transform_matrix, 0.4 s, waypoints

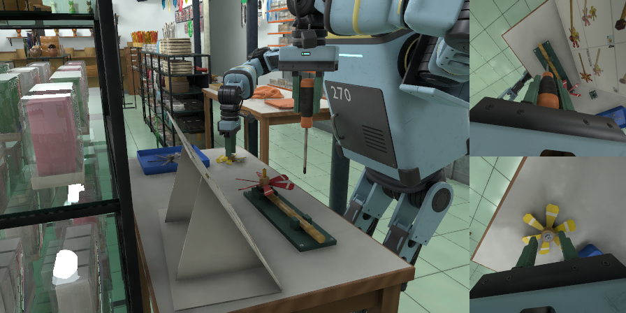R 345 -375 37, 1 0 -100, 61 79 0, 42. L 387 231 297, 1 1 -100, 72 -69 0, 29. Base. Camera 800 932 432, -32 -90 -29, -94 34 -2
right matrix: -0.791 0.611 0.007 0.345 0.611 0.791 0.000 -0.375 -0.006 0.004 -1.000 0.037; gripper: 0.042
left matrix: 0.693 0.721 0.009 0.387 0.721 -0.693 0.014 0.231 0.016 -0.004 -1.000 0.297; gripper: 0.029
base: 0.000 0.000 0.000

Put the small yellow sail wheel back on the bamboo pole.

right matrix: -0.791 0.612 0.010 0.345 0.612 0.791 0.000 -0.375 -0.008 0.006 -1.000 0.026
left gripper: 0.000
